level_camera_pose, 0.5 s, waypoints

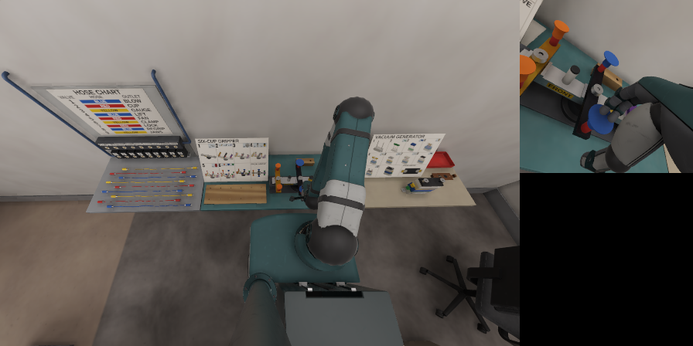R 239 888 346, 0 100 0, 26 0 96, 56, tips 15 11 125, 24 82 126, 6 82 125. Head 0 62. Camera 1037, 0 88 47, 100 0 0
R560722337500600500526500596056t500500500i500500500m500500500 E500500

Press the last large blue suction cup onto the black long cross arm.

R560727336500600500526500597057
